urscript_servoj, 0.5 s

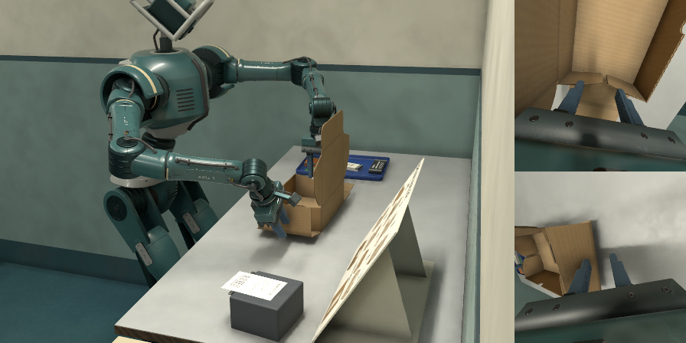R joints 65 54 -76 83 104 -63 12, 526 -237 55, 11 53 -84, 16 -85 -51, 33. L joints 89 27 -101 87 90 -78 -25, 498 100 83, 1 -2 -100, -100 -7 -1, 55. Torso joints 379. Base. Camera 1123 -1504 699, -44 83 -33, 89 46 -3
servoj([1.1424, 0.9386, -1.3293, 1.4408, 1.8188, -1.0971, 0.2085]) # right
rq_move(178) # right
servoj([1.5581, 0.4661, -1.7551, 1.5266, 1.5650, -1.3606, -0.4354]) # left
rq_move(127) # left
set_torso([0.379])
set_base([0.000, 0.000, 0.0000])

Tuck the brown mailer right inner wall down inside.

servoj([1.1315, 0.8892, -1.2962, 1.4701, 1.9598, -1.0581, 0.2039]) # right
rq_move(125) # right
servoj([1.5448, 0.4628, -1.7645, 1.5215, 1.5609, -1.3543, -0.4381]) # left
rq_move(126) # left
